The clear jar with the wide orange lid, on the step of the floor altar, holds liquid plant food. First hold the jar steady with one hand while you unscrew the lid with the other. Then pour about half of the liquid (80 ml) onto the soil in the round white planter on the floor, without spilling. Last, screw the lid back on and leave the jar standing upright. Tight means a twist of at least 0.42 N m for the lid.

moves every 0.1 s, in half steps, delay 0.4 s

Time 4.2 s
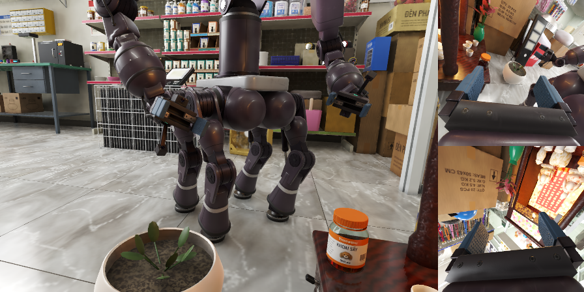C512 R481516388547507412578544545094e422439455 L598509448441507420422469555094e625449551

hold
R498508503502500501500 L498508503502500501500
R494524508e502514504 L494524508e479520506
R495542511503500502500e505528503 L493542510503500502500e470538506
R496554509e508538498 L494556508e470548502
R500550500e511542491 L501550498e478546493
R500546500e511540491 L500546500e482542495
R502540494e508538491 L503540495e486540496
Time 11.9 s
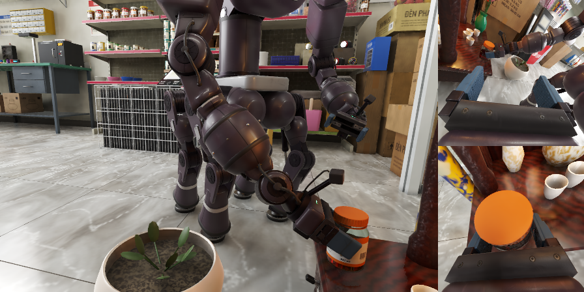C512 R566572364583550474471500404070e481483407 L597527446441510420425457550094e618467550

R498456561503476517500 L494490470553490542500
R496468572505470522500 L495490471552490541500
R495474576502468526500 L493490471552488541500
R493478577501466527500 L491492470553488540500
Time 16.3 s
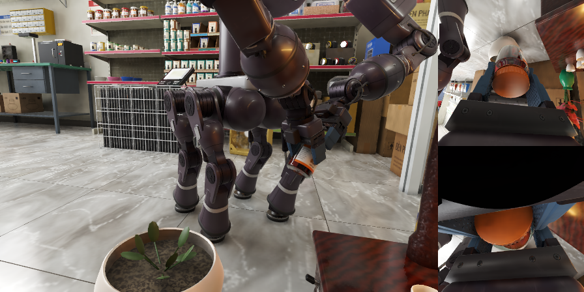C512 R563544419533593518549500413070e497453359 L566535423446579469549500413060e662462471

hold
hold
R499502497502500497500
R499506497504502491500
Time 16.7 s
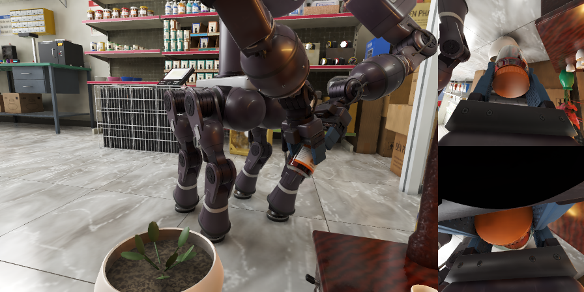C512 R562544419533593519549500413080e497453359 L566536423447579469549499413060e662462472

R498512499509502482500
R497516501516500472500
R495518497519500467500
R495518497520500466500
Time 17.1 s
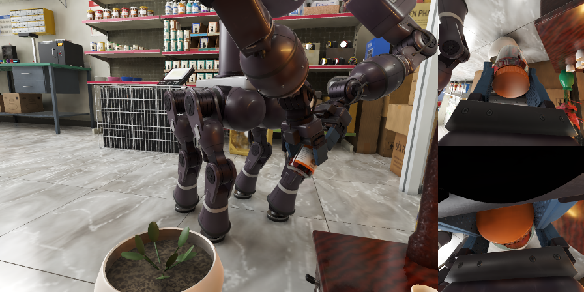C512 R562545419536591520549500413083e495454359 L566535423447579469549499413060e662462471

R495514497517500471500
R497512498514500476500
R497508498508500484500 L500498500487518494500
L500498500467548481500
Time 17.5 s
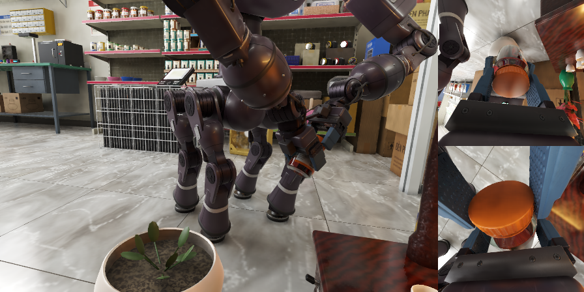C512 R562548419551581529549500413083e487456363 L566535423447579469549499413060e662462471

L500498500451572472500
L498498499446580469500
L500500500446582469500
L500500500446582469500
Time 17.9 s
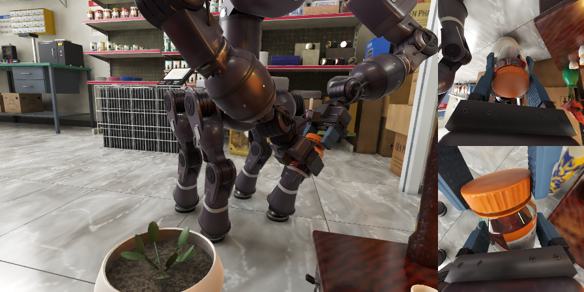C512 R561550418562570536550500413083e477460369 L566535423447579469535487407060e663460468

L500498500444582468500
L498498499444580468500
L498498499446580469500
L500498500447580467500e481462427
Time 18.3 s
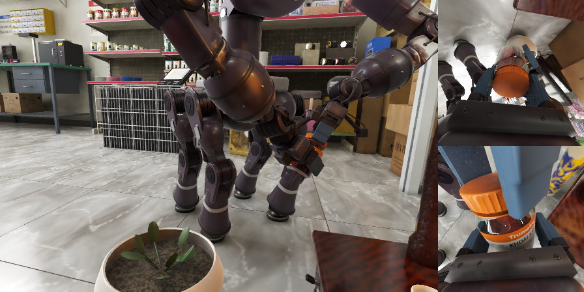C512 R561550418563570535549500413083e477460369 L566536423446579469481453414060e663455458

L500498500457564474500
L500498500479532488500
hold
hold
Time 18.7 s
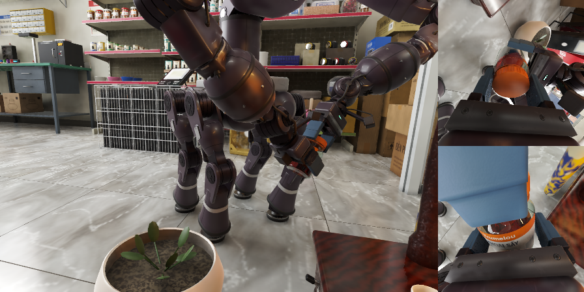C512 R561550418562570535549500413083e477460369 L566535423447579469425439473060e661447441

hold
R500500500500500500471
hold
hold
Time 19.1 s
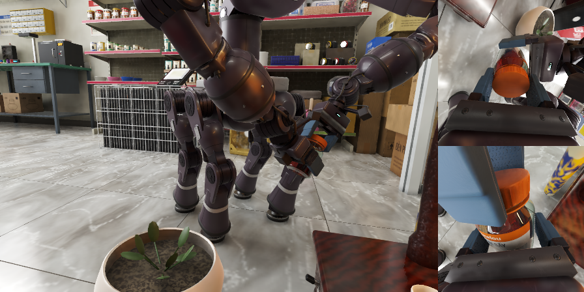C512 R561550418562570535549500413083e477460369 L566535423446579470420441490060e659445437

hold
hold
hold
hold
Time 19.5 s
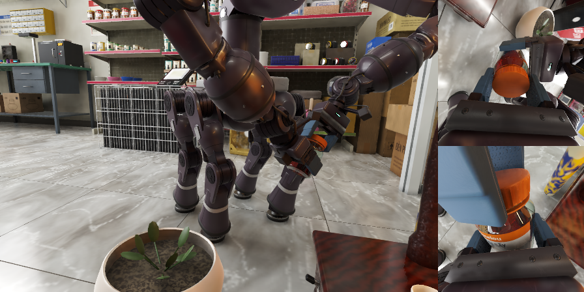C512 R561550418562570535549500413071e477460369 L566535423446579470420441489060e659445437

hold
L499500502507490504500
L498502503515478510500
L501502503525458517500
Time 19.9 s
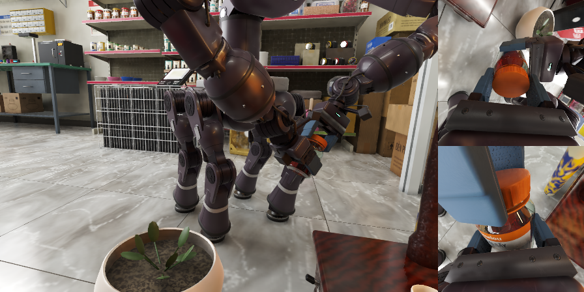C512 R561550418562570536549500413071e477460369 L566535423447579470420441489060e659445437

L501500503538444523500
L501500503551426529500
L501500503559414534500e514532567
L499500504562408536500
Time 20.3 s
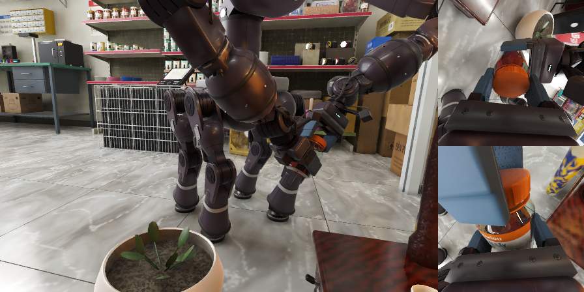C512 R561550419561570538551501414071e479459367 L566536423446579469425439474060e660447441

L501500503562410536500
L499500504561410538500
L499500504561410538500
L499500504562410536500
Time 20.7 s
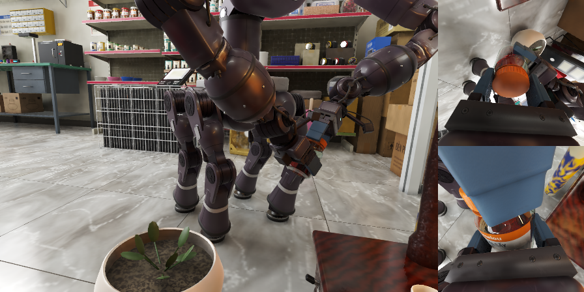C512 R561550418562570536550500413071e477460369 L566535423447579469471449419060e663453454

L499500502562410536500e484534571
L499500502561410538500
L499500502561408538500
L501500503561408538500e468534577
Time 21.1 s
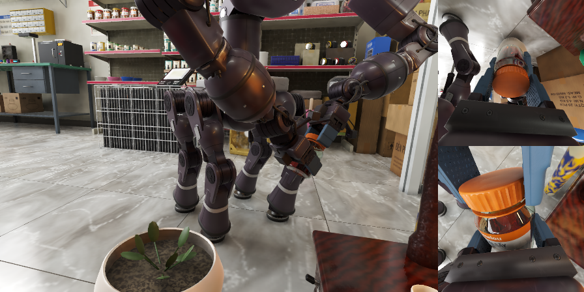C512 R561550419562570535550500413071e477460369 L566535424447579469539490408060e662461470

L501500503560410537500
L501500503561410535500
L501498503561410535500
L501500503560410537500e441528571
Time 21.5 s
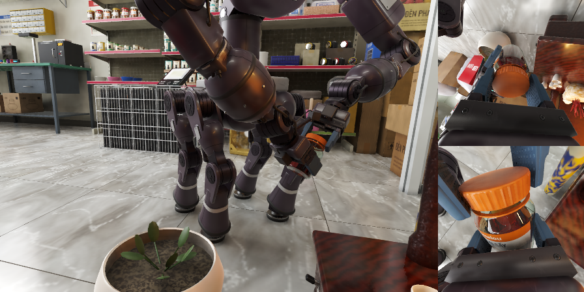C512 R561550418562570535550500413071e477460369 L566535424447579469582539458060e657468486

L502500501560410537500
L503500502559412534500e455518547
L502500504557414533500e482506519
L503500502556416532500e498500506
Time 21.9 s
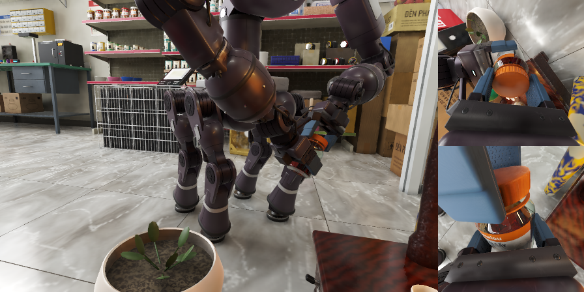C512 R561550419562570535550500413071e477460369 L566535424447579469571561534060e646475501

L503498502556418532500e504498501
L503500502556418532500e499500504
L503500502556418532500e504498501
L503498502546432525500e508496498
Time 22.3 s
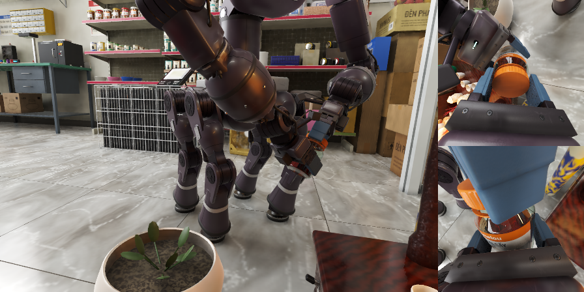C512 R561550419562570535550500413071e478460369 L566535424446579469518546587060e640477507

L503498502524464514500
hold
hold
L502502501
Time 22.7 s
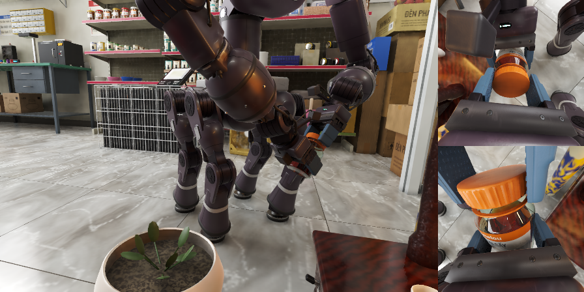C512 R561550419562570535550500413071e477460369 L566534424446579469460508591060e640477507

L503498502
L508492506
L515480510
L525466517e531482515
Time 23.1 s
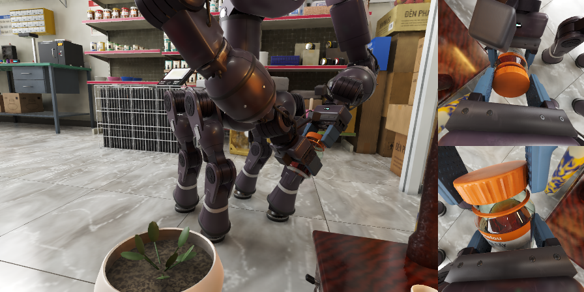C512 R561550419562570535550500413071e477460369 L566534424446578469455504589060e641477507

R494498498 L528456516e535478516
R488500497 L526460515e532478514
R475502491499500502500 L517472511e521484512
R459506482498502503500 L508486506e509492504
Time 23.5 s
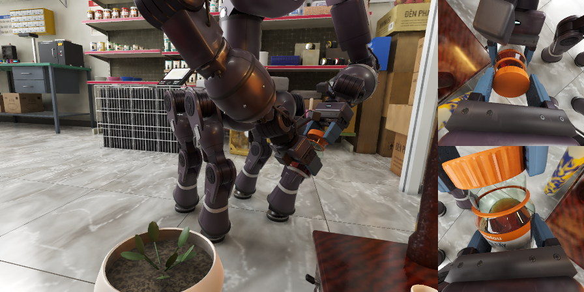C512 R561550418562570535549500413071e477460369 L570530426446579469456504589060e644475509

R440510475498502503500 Le502498501
R424512466497502505500
R413514462497502505500
R407516460497502505500
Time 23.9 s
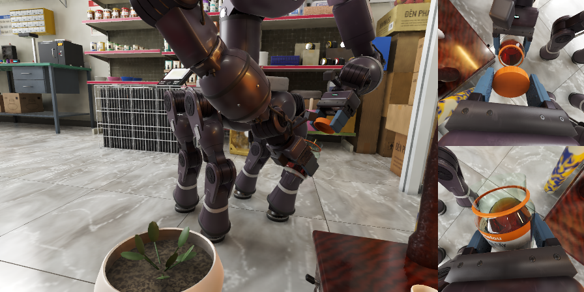C512 R557551417562570535549500413071e475460369 L574524428446579469456504590060e648472512

R401518461497502508500
R403516458497502508500
R403516458496502507500
R404516460496502507500
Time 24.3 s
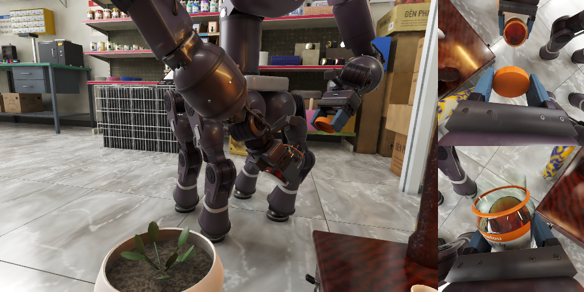C512 R538554409560574532548500412071e461454369 L574524428446578469456504590060e649472512

R404516460496502507500
R403516458497502508500
R403516458497502508500
R405516459497502505500
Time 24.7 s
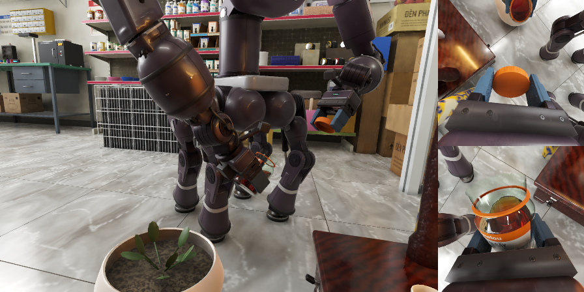C512 R518557400556578529547500412071e450448370 L574524428446578469456505590060e649472512

R402516459496502507500
R402516459496502507500
R403516458496502507500
R402516459497502508500
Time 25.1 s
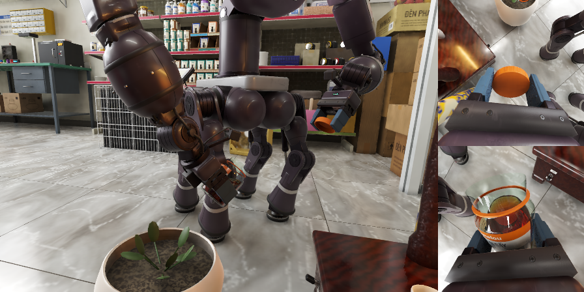C512 R500560393553581527546500411071e445444372 L574524428446578469456505590060e649472512

R405514459497502508500
R407514460496502507500
R413514464497502505500
R427512469497502505500
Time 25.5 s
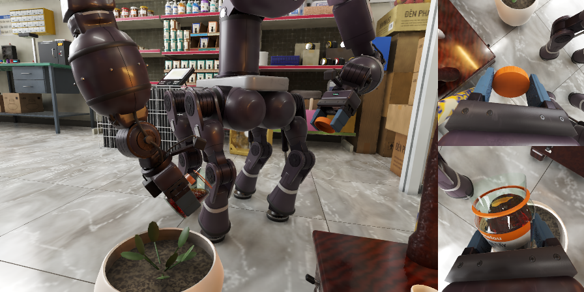C512 R477564383548584524544500410071e438441376 L574524428446578469456505590060e649472512

R446510476
R464506486498500503500
R479502491
hold
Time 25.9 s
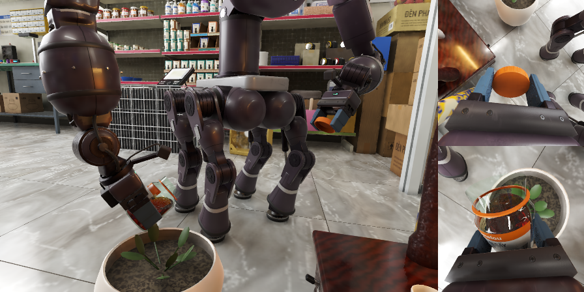C512 R459567375545586521543500410071e436442379 L574524428446578469456505590060e649472512

hold
hold
hold
hold
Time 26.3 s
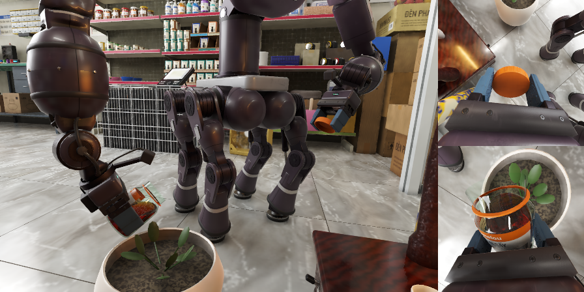C512 R454568373544587521543500410071e436443380 L574524428446578469456505590060e649472512

hold
hold
hold
hold
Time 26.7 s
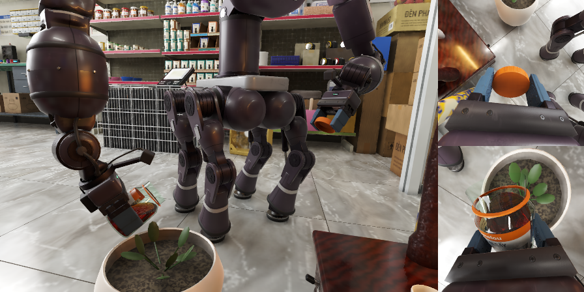C512 R454568373544587521543500410071e436443380 L574524428446578469456505590060e649472512

hold
hold
hold
R498498499498502506500
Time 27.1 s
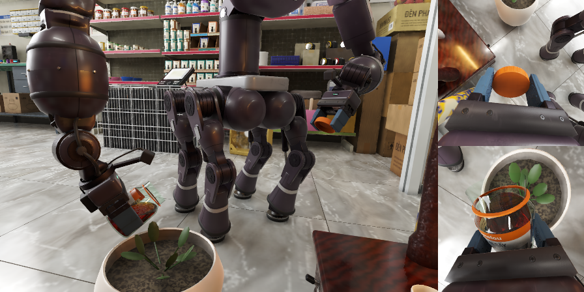C512 R454568373544587521543500410071e436443380 L574524428446578469456505590060e649472512

R497498498495502511500
R495498497492500516500
R494498498491498521500
R497496498490500522500
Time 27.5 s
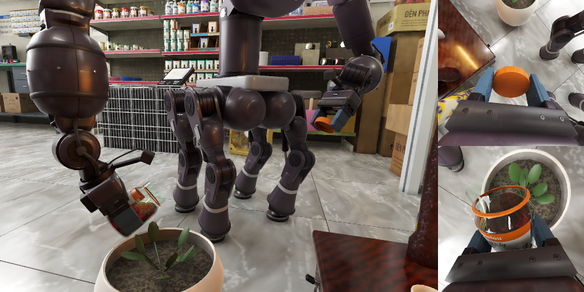C512 R454568373543588520543500410071e435442379 L574524428446578469456505590060e649472512

R497496498489500524500
R496498499490500522500
R497496498491500521500
R498494499493500514500
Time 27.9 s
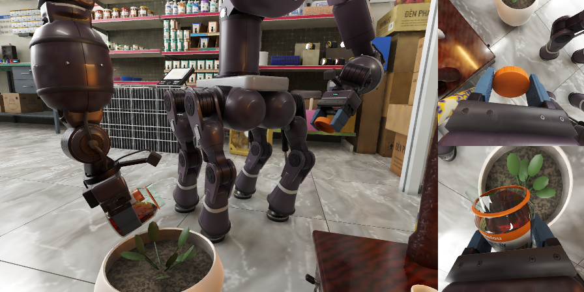C512 R453568373530594514543500409071e436438376 L574524428446578469456505590060e649472512

R500494500494500513500
R499494502495498511500
R501492498496498509500
R498492499497500508500
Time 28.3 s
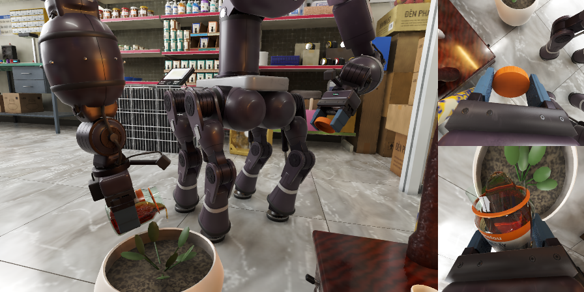C512 R453567372516598507542500409071e439436371 L574524428446578469456505590060e649472512

R498492499497500505500
R500494500497500505500
R500494500497500505500
R502496501498500506500
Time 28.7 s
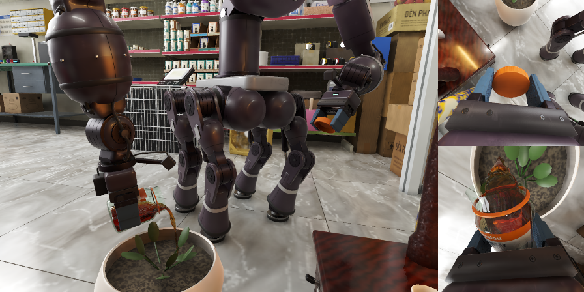C512 R452566372510599505543500410071e441434368 L574524428446578469456505590060e649472512

R499496502498500506500
hold
R500496500499500502500
R501496498499500502500
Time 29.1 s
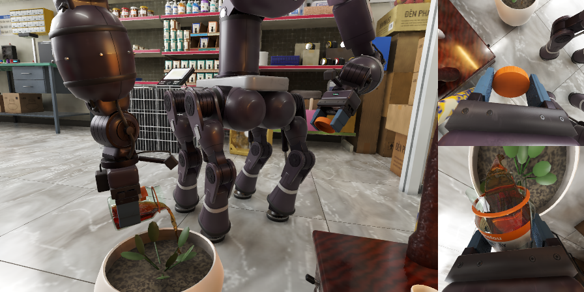C512 R452565372505600502543500410071e443433366 L574524428446578469456505590060e649472512

R501496498498500503500
R500498500
R500498500499500502500
hold
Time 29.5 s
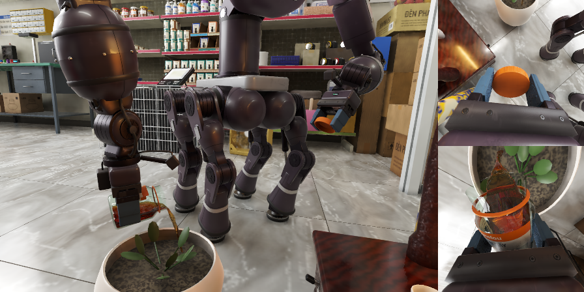C512 R452565372503600501543500410071e444433365 L574524428446578469456505590060e649472512

R500498500
hold
hold
R500504500503500495500
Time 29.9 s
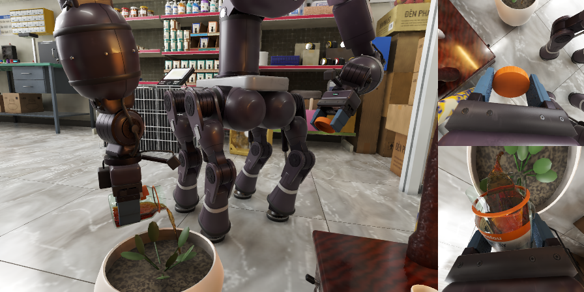C512 R452564372502600500543500410071e444432364 L574524428446578469456505590060e649472512

R500508500505500489500
R502514501509500482500
R502516501512500474500
R502512501515500469500
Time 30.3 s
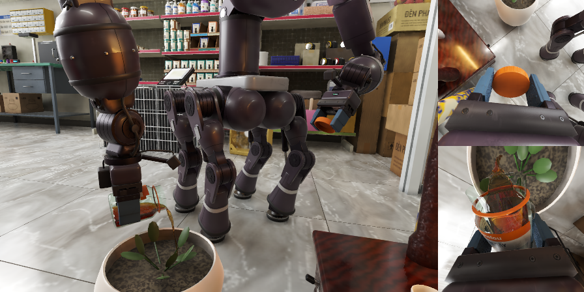C512 R452565372503600501543500410071e444433364 L574524428446578469456505590060e649472512

R501506503514500468500
R504502501513500470500
R503500502511502476500
R503498499506502487500
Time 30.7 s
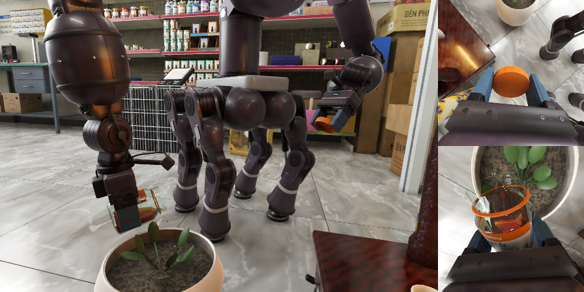C512 R453568373519598510543500410071e438436372 L574524428446578469456504590060e649472512

hold
hold
hold
R500500500
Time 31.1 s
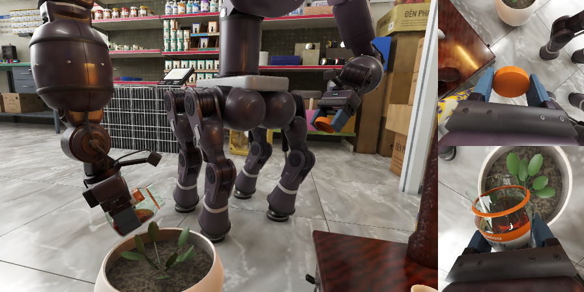C512 R453568373535592517542500409071e435440378 L574524428446578469456505590060e649472512

hold
hold
hold
hold
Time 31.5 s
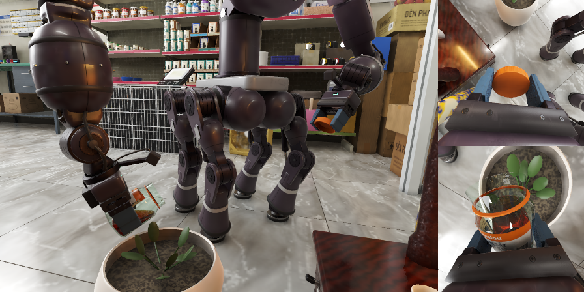C512 R453568373535592516542500409071e435440378 L574524428446578469456505590060e649472512

hold
hold
hold
hold
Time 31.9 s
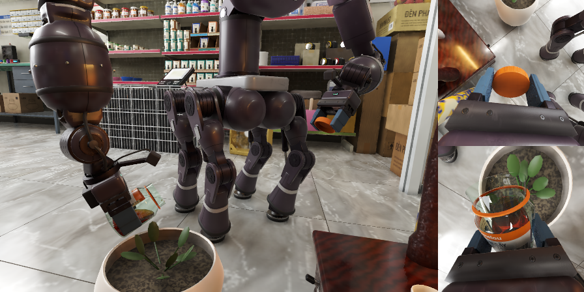C512 R453568373535592516542500409071e435440378 L574524428446578469456505590060e649472512

hold
R511496505501498498500
R526494512502498497500
R551492521502500494500
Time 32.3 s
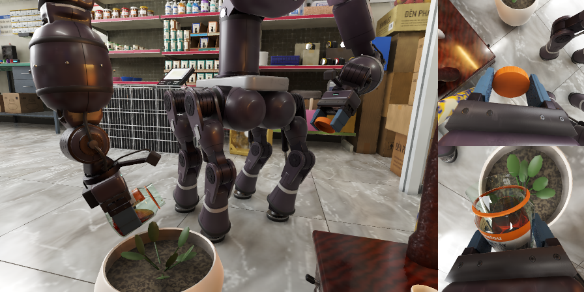C512 R453568373535592516542500409071e435440378 L574524428446578469456505590060e649472512

R571488530503500492500
R588484537504498491500
R596482540506498492500
R600482545507498490500
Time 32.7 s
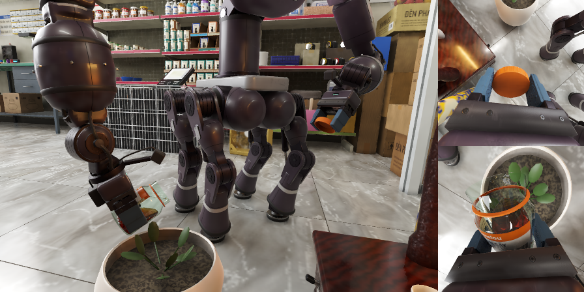C512 R459567375537591517543500410071e435439377 L574524428446578469456505590060e649472512

R602482546505498489500
R600482545505498489500
R601482543506498492500
R601482543506498492500
